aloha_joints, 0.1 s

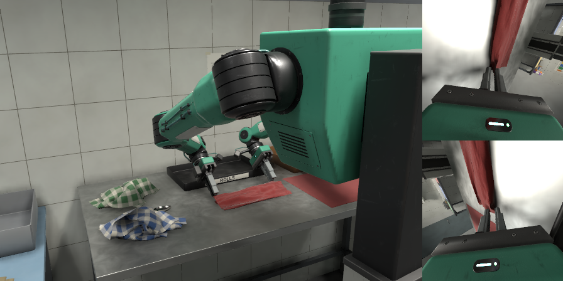R joints 71 20 -106 51 115 -104 -61, 555 -211 32, -76 0 -65, 65 0 -76, 12. L joints 66 4 -97 41 110 -105 -52, 554 55 30, -74 0 -67, -67 0 74, 9. Torso joints 782. Base. Camera -508 642 567, 85 -46 -27, -48 -87 -3
[1.157, 0.075, -1.689, 0.722, 1.916, -1.831, -0.903, 0.08, 1.231, 0.353, -1.852, 0.885, 2.001, -1.808, -1.060, 0.11, 0.782, 0.000, 0.000, 0.000]

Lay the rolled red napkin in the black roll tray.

[1.203, 0.165, -1.709, 0.934, 1.891, -1.705, -0.806, 0.11, 1.294, 0.433, -1.883, 1.072, 1.979, -1.668, -0.982, 0.11, 0.781, 0.000, 0.000, 0.000]
